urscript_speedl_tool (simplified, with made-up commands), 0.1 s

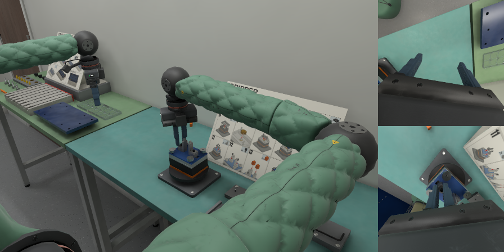R -53 506 870, 1 100 0, 98 -1 22, 12. L -378 423 1088, 0 100 0, -29 0 96, 88. Camera 1487, -2 46 89, 100 5 0

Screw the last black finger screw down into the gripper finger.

right: speedl(in_tool([-0.002, -0.009, -0.001, 0.08, -0.01, -1.85]), a=5)
right: rq_move(204)
left: speedl(in_tool([0.000, 0.000, 0.000, 0.00, 0.00, 0.00]), a=5)
left: rq_move(51)
